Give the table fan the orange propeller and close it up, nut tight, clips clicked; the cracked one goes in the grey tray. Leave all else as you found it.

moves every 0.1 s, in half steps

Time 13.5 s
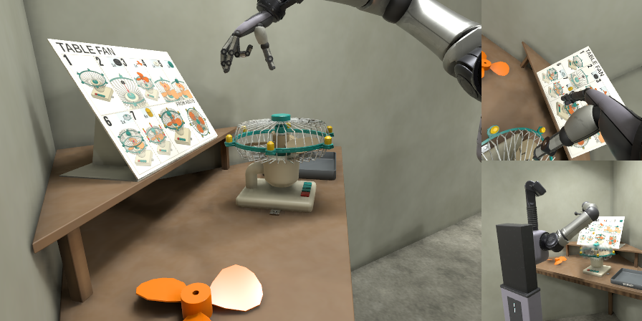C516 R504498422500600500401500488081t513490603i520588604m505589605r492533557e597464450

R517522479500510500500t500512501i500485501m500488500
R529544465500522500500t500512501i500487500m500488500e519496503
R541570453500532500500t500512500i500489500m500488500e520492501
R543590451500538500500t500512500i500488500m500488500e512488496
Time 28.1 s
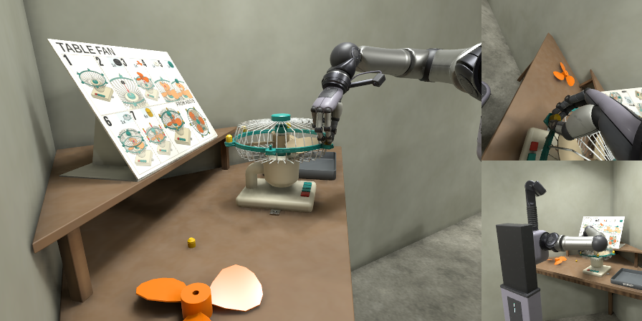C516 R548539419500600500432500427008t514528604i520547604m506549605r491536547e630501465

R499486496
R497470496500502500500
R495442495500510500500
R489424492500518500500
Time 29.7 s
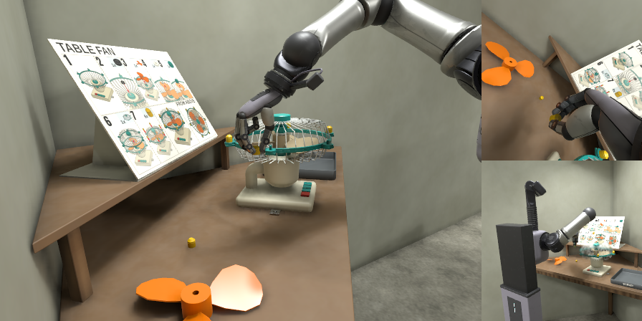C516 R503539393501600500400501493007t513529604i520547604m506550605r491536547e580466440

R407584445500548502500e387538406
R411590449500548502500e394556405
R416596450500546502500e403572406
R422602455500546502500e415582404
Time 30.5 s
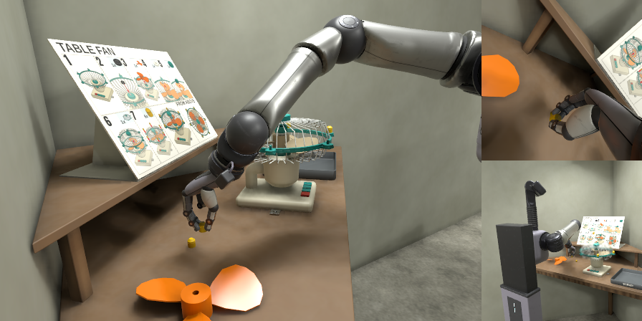C516 R478570379501600499409501542007t513529604i520547604m506550605r491536547e550490409

R493574497500522502500
R500554500
hold
R502514500
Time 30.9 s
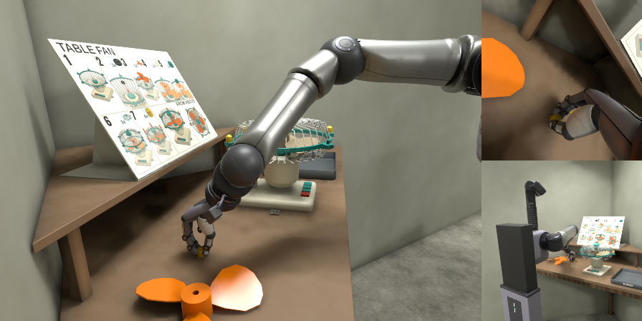C516 R476583378501600499415501553007t513529604i520547604m506550605r491536547e548498404

hold
hold
Rt502513496i498494498m499493497
Rt501505499i499498499m500497499
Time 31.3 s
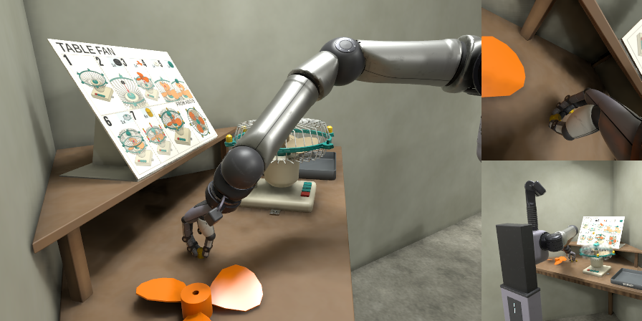C516 R476583378500600499415501553007t513529604i520547604m506550605r491536547e548498404

Rt500499500i500501500m500501500
Rt500498500i501502500m500502500
Rt500497500i501503500m500504500
Rt500496500i500504500m500504500
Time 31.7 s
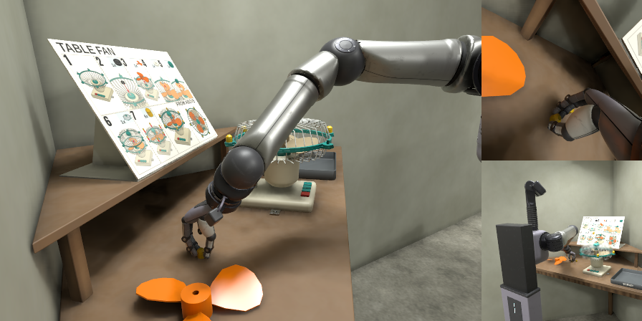C516 R476583378501600499415501553013t513526604i521550604m506552605r491536547e548498404

R500498500t500495500i500507500m500507500r500499504
Ri499506501m500505500
Rr500499504
Ri500502500r500499504
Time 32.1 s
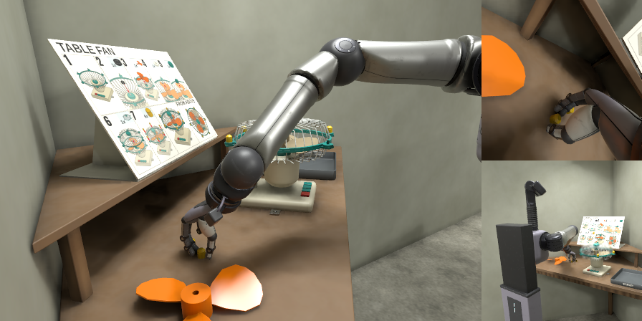C516 R476583378501600499415501553024t513521604i520557605m506558605r491535551e548498404

Ri500501500r500499504
hold
R502492500r500500502
R502466498
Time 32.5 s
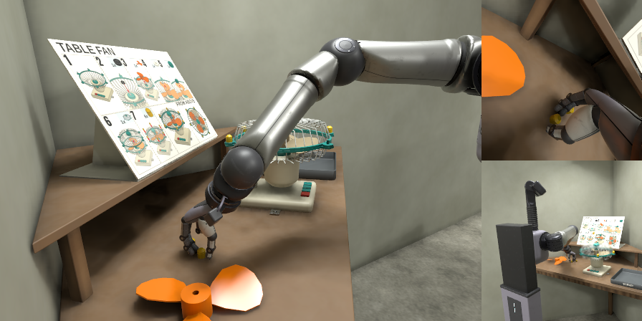C516 R476583378501600499415501553025t513521604i520558605m506558605r491534555e548498404

R502432498
R500396500e513436518
R502374500500502500500e517428522
R504360501500508500500e523424519
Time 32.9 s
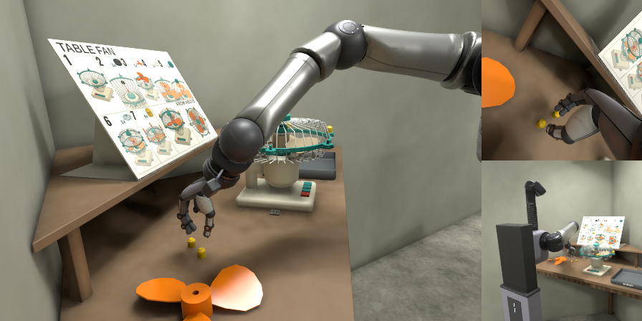C516 R476569378500600499415500553025t513521604i520558605m506558605r491534555e550489406

R509358505500514500500e526424514
R523362519500520500500e534422521
R542372534502522500500e541422532
R560384551502524500500e552420549
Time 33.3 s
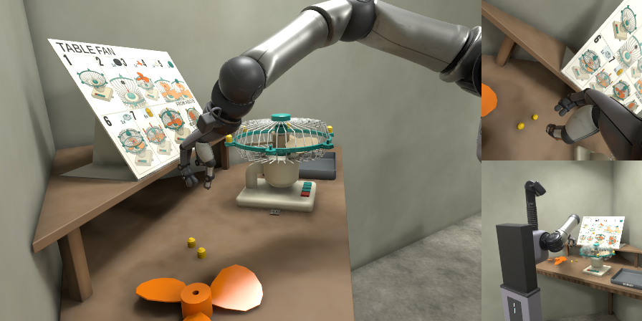C516 R479546381500600499421500561025t513521604i520558605m506558605r491534555e555476410

R575400565500524500500e562424559
R586416576500524498500e571430568
R593430581500524498500e578440571
R598442586500524498500e584450574
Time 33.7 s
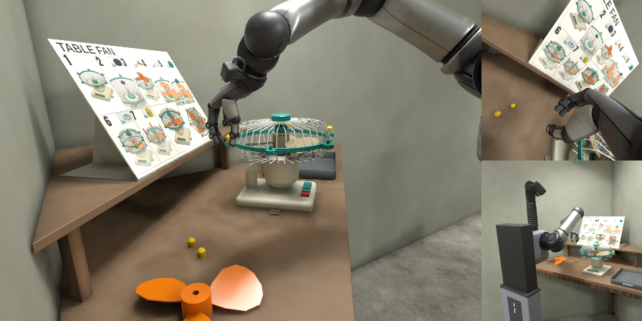C516 R492530393500600500430500572025t513521604i520558605m506558605r491534555e567463421

R601450590500524498500e588460574
R603460592500524498500e592470575
R605466593502524498500e596480572
R607474593502524500500e600490572
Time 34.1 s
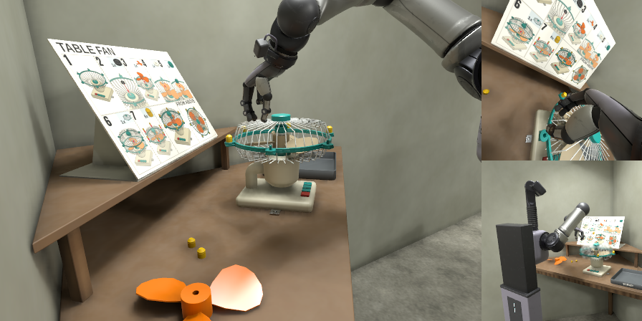C516 R509522408500600499441501580025t513521604i520558605m506558605r491534555e582457434

R608480595502524500500e604500571
R608486595500524498500e608512569
R608492595500524498500e610524568
R608500595500524498500e608550573
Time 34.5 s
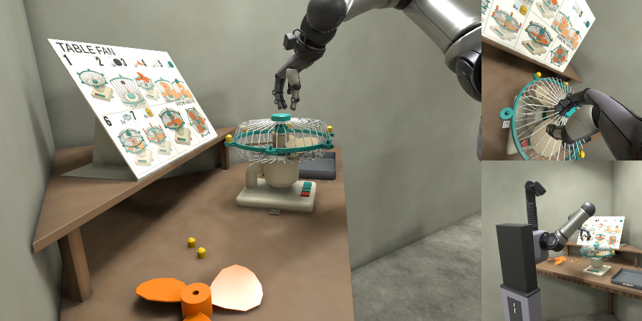C516 R527519425499600499452500588025t513521604i520558605m506558605r491534555e601458446

R605506593502524498500e605580581
R605516593502524498500e601612582
R603524594502524498500e598634572
R598540586502524498500e592654561
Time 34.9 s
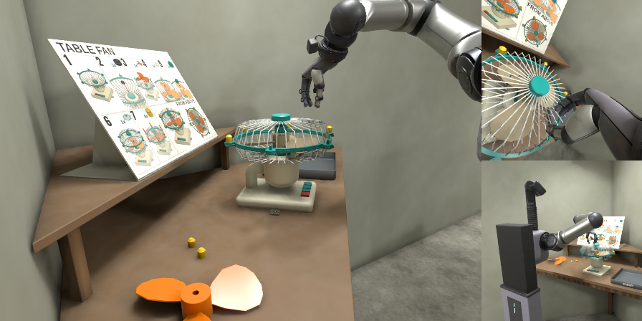C516 R545521441499600499465500593025t513521604i520558605m506558605r491534555e618475459

R588556576500522498500e581664542
R563572553502520498500
R537578533502516498500
R516570514502510498500
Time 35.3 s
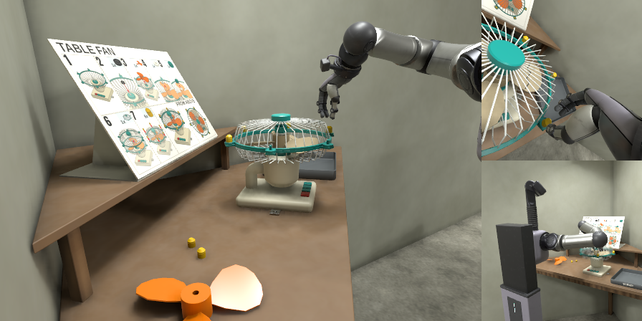C516 R557532452500600499475501597025t513521604i520558605m506558605r491534555e629497465

R505554503
R500534500
R500516498
hold
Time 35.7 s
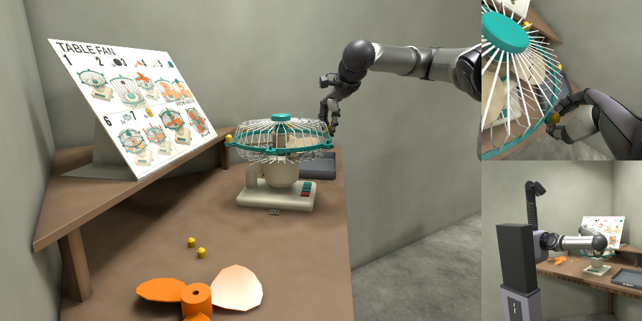C516 R558539452500600499477501597025t513521604i520558605m506558605r491534555e630501465

hold
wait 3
Rt500508500i500495500m499492500
Rt500510500m499490500
R500498500t499504500i500495500m500495500
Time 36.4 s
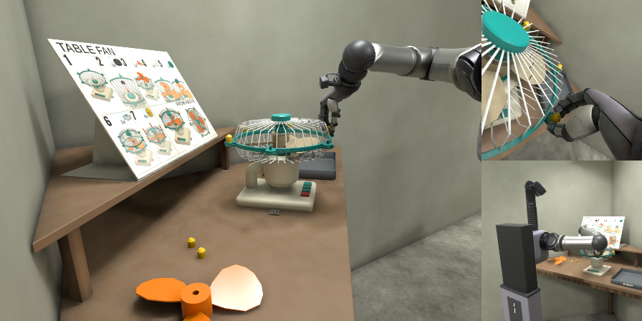C516 R558539452500600499477501597015t513526604i520554605m505553605r491534555e630501465

Rt500504500i500495500m500498500
Rt500499500
Rt500506498i499498499m500496498
Rt501510496i499497498m500494497r500500497
Rt501511496
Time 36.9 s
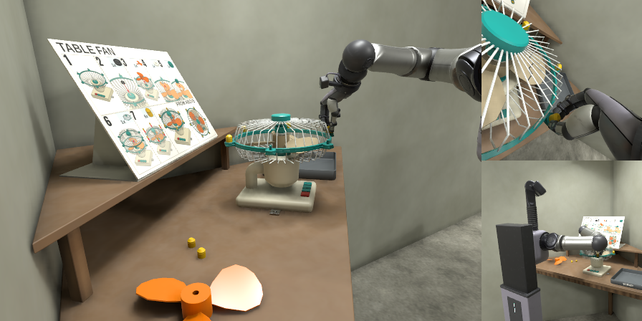C516 R558539452500600499477501597010t513528604i520551605m505550605r491534555e630501465

Rt501512496i499496498m500495498
Rt500513496m500494498r500500498
Ri499495499r500500498
Rr500500498
Rr500500498
hold
Rr500501498
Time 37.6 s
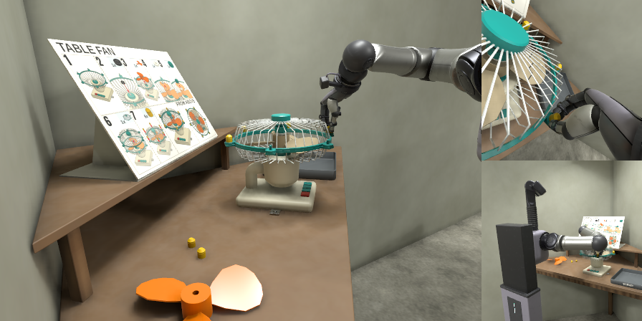C516 R558539452500600500477501597009t513529604i519550605m506550605r491534549e630501465

hold
R498496498
R498484498r500501499
R497468496
R493436493500496502500t501514495i499495498m499493497r500501499
